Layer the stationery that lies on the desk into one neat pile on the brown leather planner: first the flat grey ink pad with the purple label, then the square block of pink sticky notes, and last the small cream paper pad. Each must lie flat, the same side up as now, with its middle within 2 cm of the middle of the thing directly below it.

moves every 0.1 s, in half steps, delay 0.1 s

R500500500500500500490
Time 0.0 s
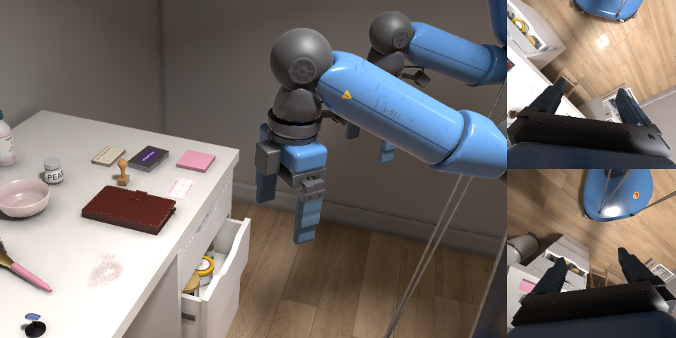C532 R568632485500600500545500411094e644591506 L518618405500600500545500411094e594585401

R486500498500500503500
R465498495499498506500
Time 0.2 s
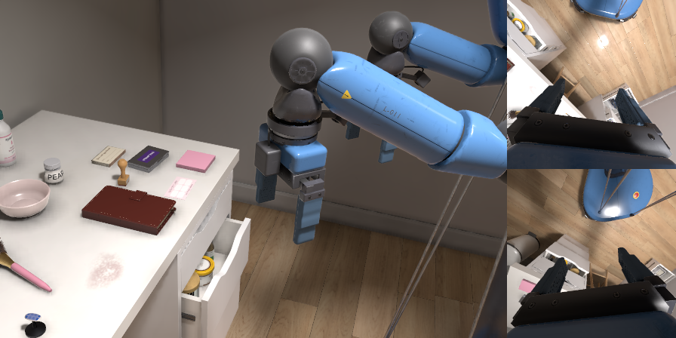C532 R568632485500600500545500411094e644591506 L518618405500600500545500411094e594585400

R435496493498496507500
R409496496498492510500
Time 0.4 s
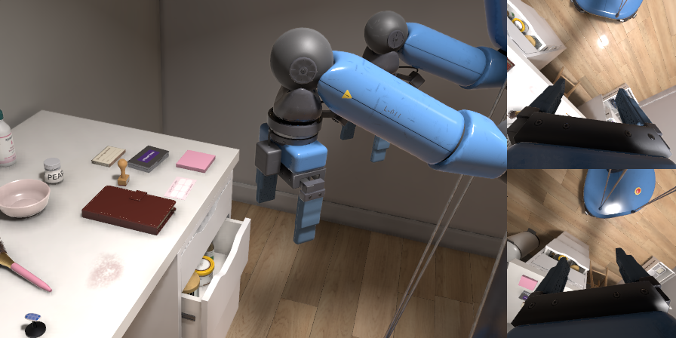C532 R563632484497600500546501411084e641592504 L518618405500600500545500411094e594585400

R394496503497488512500
R391494511500484513500
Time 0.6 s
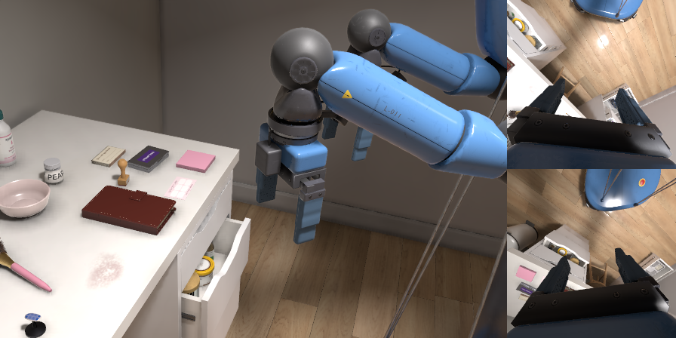C532 R552632484493600498549502413084e633596501 L518618405500600500545500411094e594585401

R391492521500484513500
R394490531500484510500
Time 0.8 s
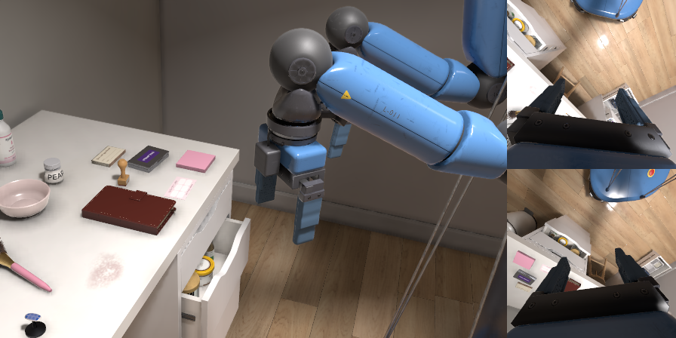C532 R540631485489599497554504416084e623600497 L518619405500600500545500411094e594585400

R400490542502482509500
R404490549502482509500
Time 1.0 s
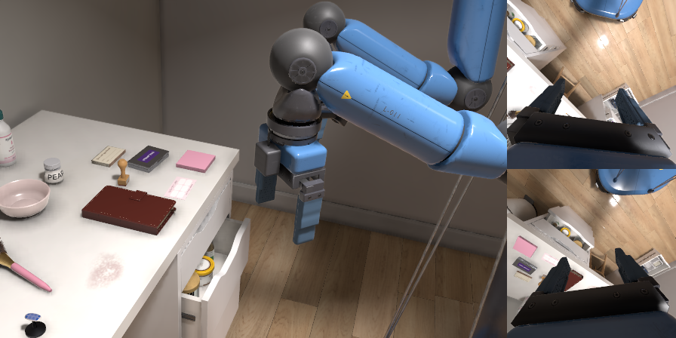C532 R528630489486599497559506420084e613602494 L518619405500600500545500411094e594585400

R407488557502482506500
R412488563503484503500
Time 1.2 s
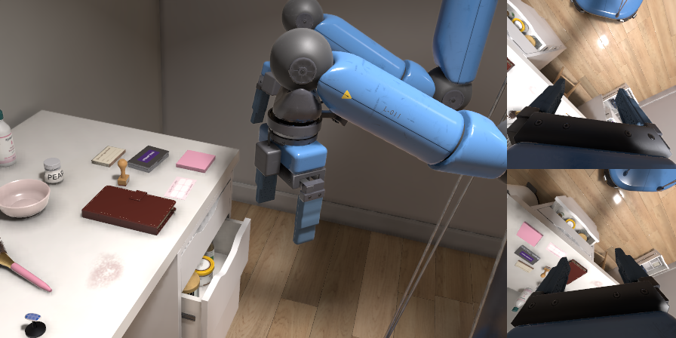C532 R518629495483599496565508424084e603603494 L518619405500600500545500411094e594585401

R413488564503484503500
R413486564501482502500
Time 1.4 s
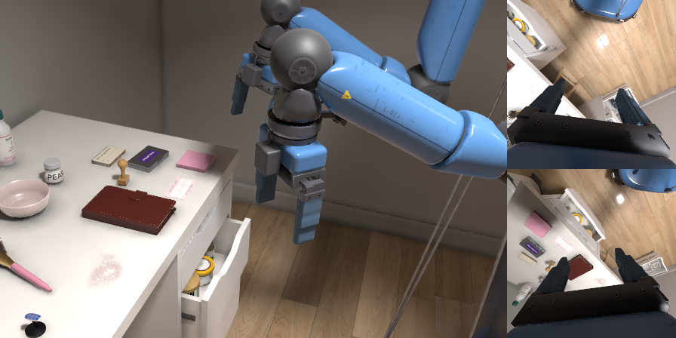C532 R508628502483598495569508428084e593603494 L518619405500600500545500411094e594585401

R416484565501482502500
R416482565500484500500
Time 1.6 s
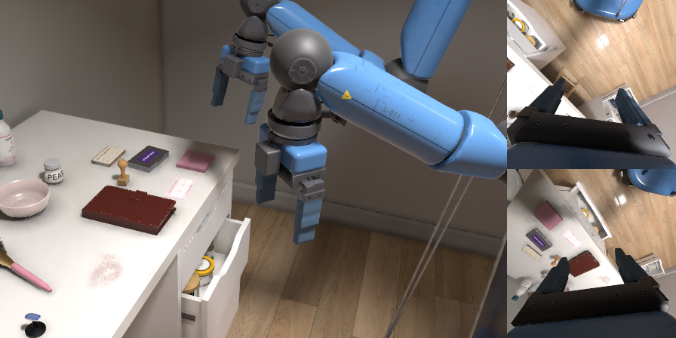C532 R498626509483598494574509433084e583601497 L518619405500600500545500411094e594585401

R415482563500484500500
R415480563499482498500
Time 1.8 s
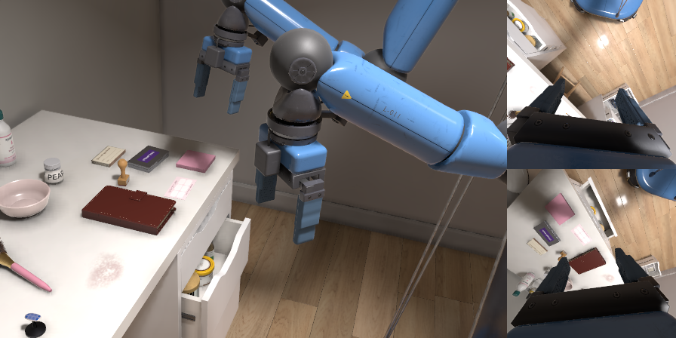C532 R489624516484598493578508438084e572598501 L518619405500600500545500411094e594585401

R416478562499482498500
R418474561496484498500
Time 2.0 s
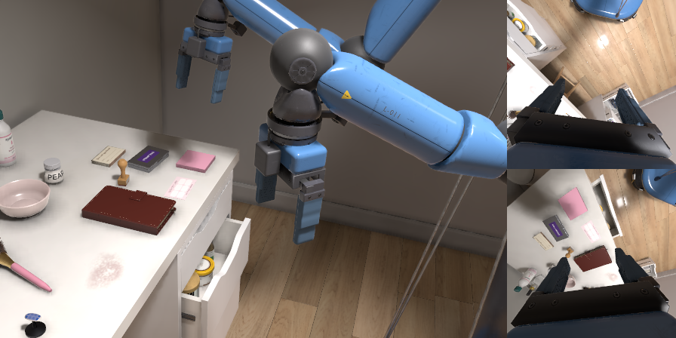C532 R479622523485599491582507444084e562594505 L518619405500600500545500411094e594585401

R418474561496484498500
R416472562497482497500
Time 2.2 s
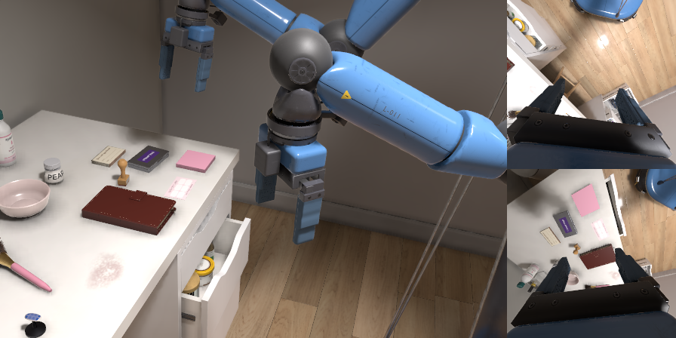C532 R470620530487598488586505449084e552588510 L518619405500600500545500411094e594585401

R421474558497486497500
R427476553497490497500
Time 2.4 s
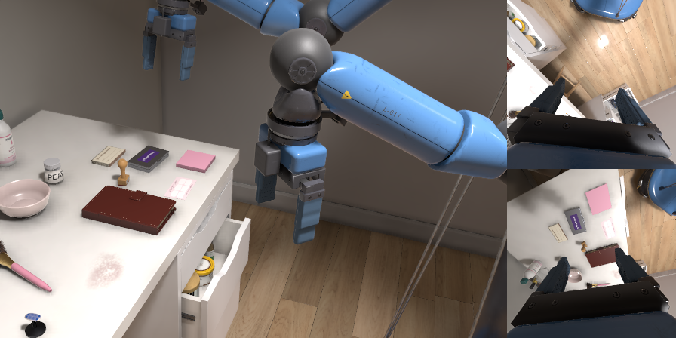C532 R461617536490599486589503455084e542579515 L518619405500600500545500411094e594585401

R438480547497494497500
R453482535499496498500
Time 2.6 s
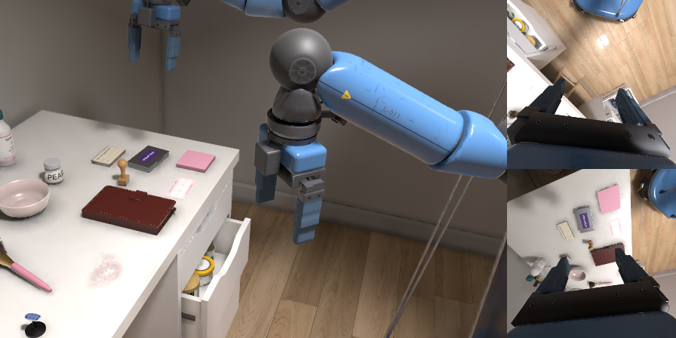C532 R453614542492598485591501458084e534569520 L518619405500600500545500411094e594585401

R471488521
hold
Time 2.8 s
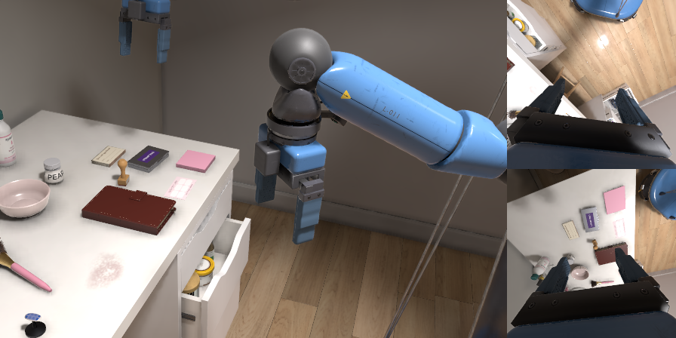C532 R449613545493598484591500459084e528559524 L518619405500600500545500411094e594585401

hold
hold
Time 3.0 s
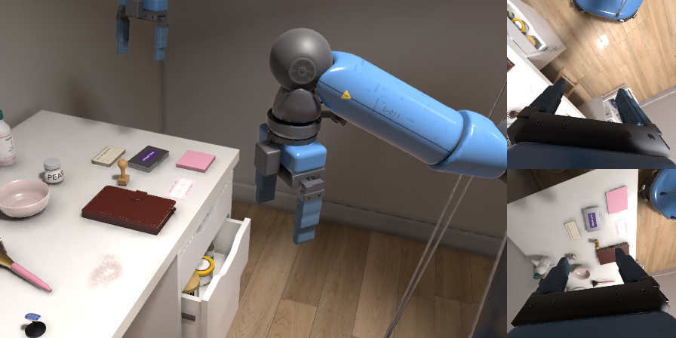C532 R448612546493598484591500459084e526556525 L518619405500600500545500411094e594585401

hold
hold
